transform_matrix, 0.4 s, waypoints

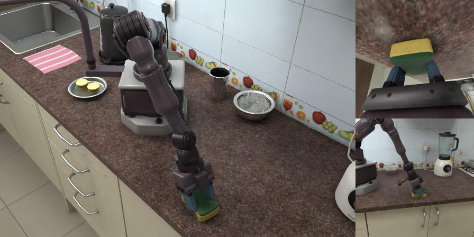R 404 156 27, 34 26 -91, -60 80 1, 49. Camera 1031 114 815, -78 -2 -63, -3 100 0
matrix: -0.728 -0.598 0.335 0.404 -0.539 0.802 0.259 0.156 -0.424 0.008 -0.906 0.027; gripper: 0.049

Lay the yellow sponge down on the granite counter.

matrix: -0.727 -0.599 0.337 0.438 -0.542 0.801 0.254 0.145 -0.422 0.002 -0.907 0.025; gripper: 0.047
